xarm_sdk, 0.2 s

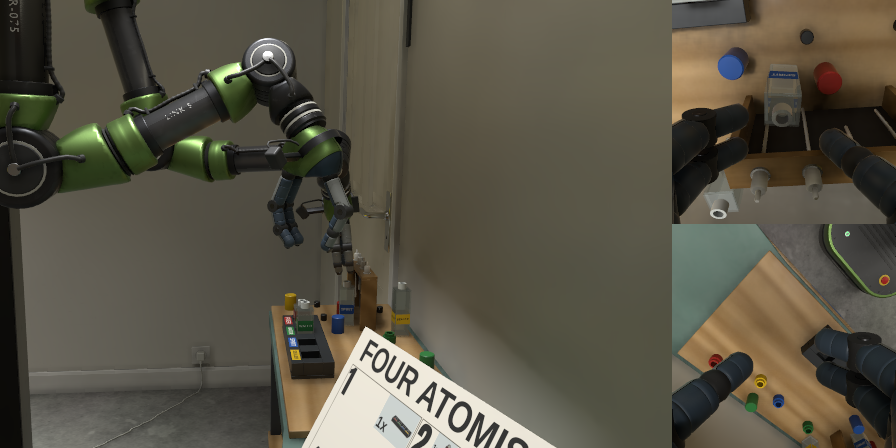R 431 -236 1088, 0 1 -100, -76 65 0, 38, tips 0 -28 145, 12 27 147, -12 27 147. L 547 145 964, 13 -2 -99, 18 98 1, 44, tips 0 31 145, 12 -30 147, -12 -30 147. Base. Camera 330 -1088 1251, 16 97 -16, 99 -15 3
right.set_servo_cartesian([430.6, -235.8, 1088.2, 179.8, 0.2, -130.3])
right.set_gripper_position(258)
right.move_thumb(0.0, -28.1, 145.2)
right.move_index(11.5, 27.2, 146.6)
right.move_middle(-11.5, 27.3, 146.7)
left.set_servo_cartesian([546.9, 144.6, 964.4, 179.6, 7.8, 169.4])
left.set_gripper_position(295)
left.move_thumb(0.0, 31.0, 145.3)
left.move_index(11.5, -29.9, 146.8)
left.move_middle(-11.5, -29.9, 146.8)
base.move(0.0, 0.0, 0.0)

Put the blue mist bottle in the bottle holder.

right.set_servo_cartesian([425.3, -296.0, 1116.6, 179.7, 0.2, -139.3])
right.set_gripper_position(259)
right.move_thumb(0.0, -27.9, 145.2)
right.move_index(11.5, 27.0, 146.7)
right.move_middle(-11.5, 27.4, 146.7)
left.set_servo_cartesian([546.7, 143.9, 959.3, 179.7, 8.2, 169.8])
left.set_gripper_position(299)
left.move_thumb(0.0, 31.6, 145.5)
left.move_index(11.5, -29.9, 147.0)
left.move_middle(-11.5, -29.9, 147.0)
base.move(-0.1, -0.1, 0.0)
